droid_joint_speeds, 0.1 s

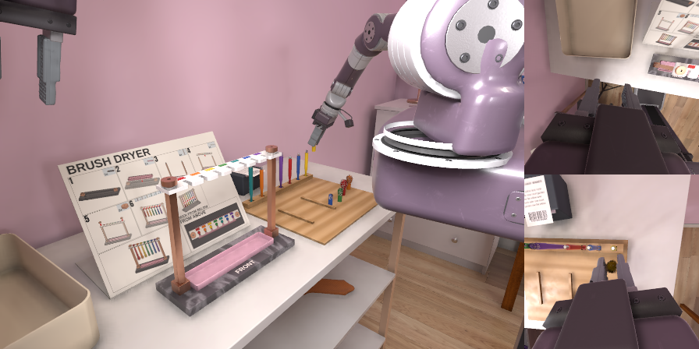R joints 41 76 4 54 -147 -33 108, 557 -538 167, 42 3 -91, 8 -100 0, 21. L joints 29 18 10 93 1 43 -40, 468 409 447, 24 12 -96, -16 -97 -16, 42. Torso joints 875. Base. Camera 18 573 486, 54 -77 -35, -82 -57 -1

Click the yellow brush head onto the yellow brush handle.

[-0.08, 0.40, -0.32, -0.56, -0.31, -0.43, 0.41, 1.00, 0.00, 0.00, 0.00, 0.00, 0.00, 0.00, 0.00, 0.55, 0.000, 0.000, 0.000, 0.00]
